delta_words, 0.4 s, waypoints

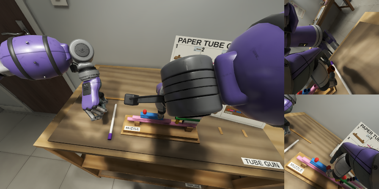R 59 298 216, 0 100 0, 12 0 99, 13, tips 15 27 125, 15 67 126, 6 44 74, -10 40 66. L -145 360 252, 38 92 3, 12 -8 99, 7, tips 18 -31 107, 18 -61 108, 7 -45 63, -10 -43 56. Base. Head 28 46. Camera 433, 0 72 69, 100 0 0

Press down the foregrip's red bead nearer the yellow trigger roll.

R down 9 tipaway 0t500499500i500500500m500500500r500500500 L right 0 close 7t499495497i502509496m500500500r500500500 B500500500 E499500
